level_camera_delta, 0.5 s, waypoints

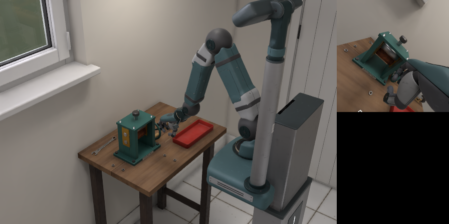R -1 1133 1668, -4 99 10, -73 -9 67, 10, tips 18 29 107, 18 64 108, 6 44 74. Base. Camera 1266, 0 52 85, 100 0 0

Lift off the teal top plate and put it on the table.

R500494500501500500502t500498504i500503505m500500505 B500500500
